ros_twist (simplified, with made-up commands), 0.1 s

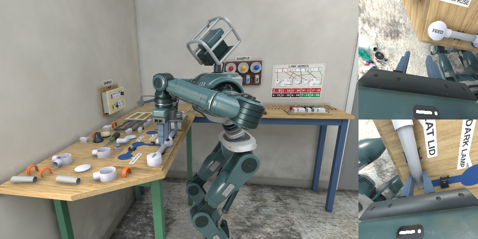R 280 -30 881, 0 -2 -100, 96 -27 0, 23. L 326 384 1002, 5 -2 -100, -31 -95 0, 42. Base. Camera 310 1142 1277, -6 -96 -26, -100 7 -4

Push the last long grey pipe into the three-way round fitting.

right_twist: {linear: {x: 0.007, y: 0.031, z: 0.000}, angular: {x: 0.00, y: 0.00, z: 0.00}}
right_gripper: {position: 0.000}
left_twist: {linear: {x: 0.000, y: 0.000, z: 0.000}, angular: {x: 0.00, y: 0.00, z: 0.00}}
left_gripper: {position: 0.042}
cmd_vel: {linear: {x: 0.000, y: 0.000}, angular: {z: 0.00}}
